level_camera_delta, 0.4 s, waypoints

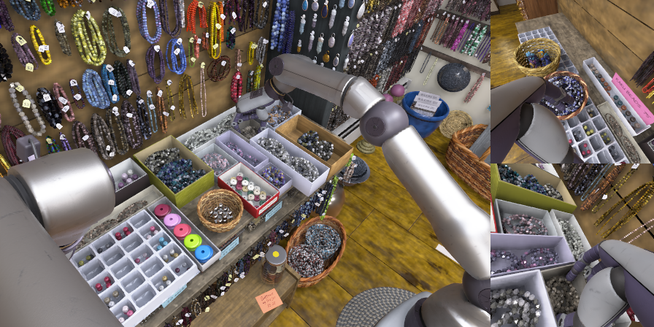R 45 684 800, 1 100 5, -100 0 9, 25, tips 15 17 137, 25 84 138, 5 33 83, -11 29 73. L -265 469 261, -4 83 55, 75 -34 57, 106, tips 17 12 136, 28 -115 137, 5 -116 138, -18 -116 134. Camera 725, 4 72 69, 100 -5 0

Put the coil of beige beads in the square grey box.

R500497501500499501484t503523496i498478495m500499497r500500498 L500500500500500500500
